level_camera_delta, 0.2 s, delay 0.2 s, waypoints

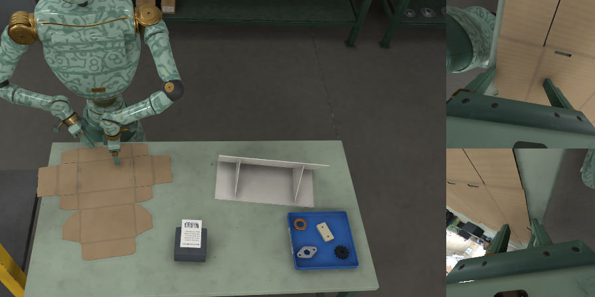R -458 1666 1178, 57 74 -37, -15 53 83, 46. L -348 1686 1150, 0 100 -2, 17 -2 -98, 101. Base. Camera 1699, 6 81 58, 100 -7 0

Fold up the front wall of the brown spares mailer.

R499501499501500500500 L500506498507500501495 B500500500
